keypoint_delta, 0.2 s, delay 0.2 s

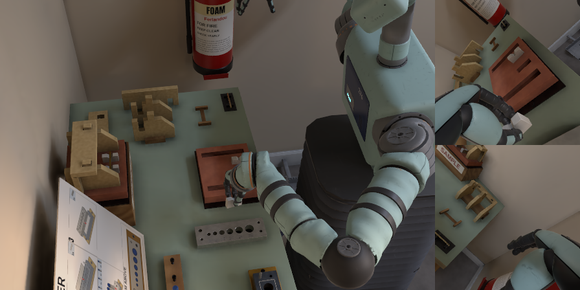R 124 839 1339, 0 100 0, -100 0 -10, 81, tips 13 -10 103, 18 89 104, 3 90 105. L 49 1012 759, -6 98 -17, 42 -13 -90, 7, tips 13 -28 104, 20 -48 105, 6 -49 105. Base. Camera 1931, 1 73 68, 100 -1 0

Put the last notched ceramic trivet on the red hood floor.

R500500501500501500500501500 L528504617478492485492494474t501488497i499506498m500506497 B500500500
